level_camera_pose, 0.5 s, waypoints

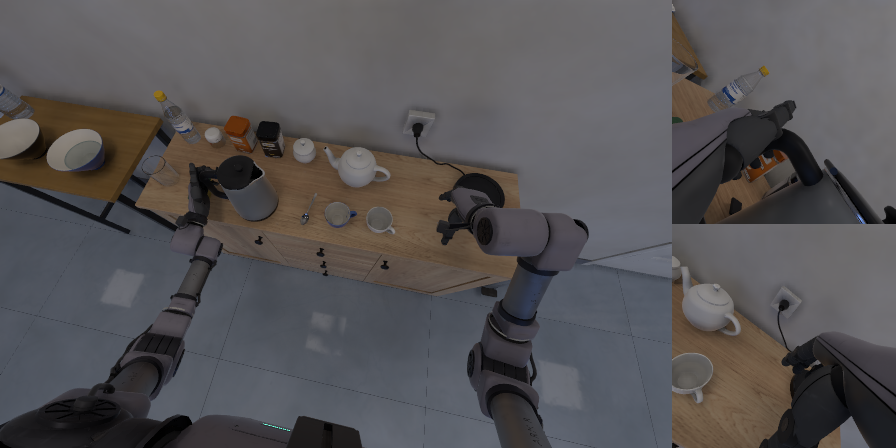R 271 546 231, 0 100 0, 20 0 98, 96, tips 15 -12 123, 26 105 124, 5 106 125, -16 106 122, -40 102 103. L -365 649 418, 75 -8 65, 66 4 -75, 0, tips 64 -96 80, 24 -81 105, 5 -84 111, -14 -78 106, -33 -69 91. Base. Camera 801, 0 93 37, 100 0 0
R568637308500600500520500598096t500500500i500500500m500500500r500500500l500500500 L409662354575492565566504425000t500500500i500500500m500500500r500500500l500500500 B500500500

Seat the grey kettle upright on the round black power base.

L409662354575492565566504425023t493493495i506440495m500437497r495446501l492465505
